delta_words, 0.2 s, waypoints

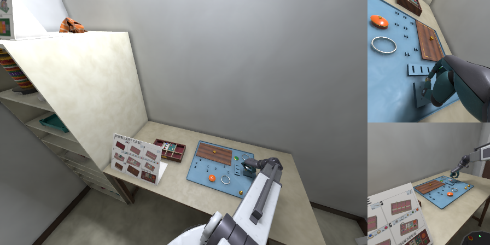R 474 876 510, 1 100 -1, -55 1 84, 0, tips 18 35 104, 19 59 104, 7 33 78, -8 30 70, -17 31 62. Base. Camera 934, 0 63 78, 100 0 0

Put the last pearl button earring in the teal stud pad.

R left 38 up 20 away 14 ccw 2t500502499i500497498m500500501r500500499l501500501 B500500500
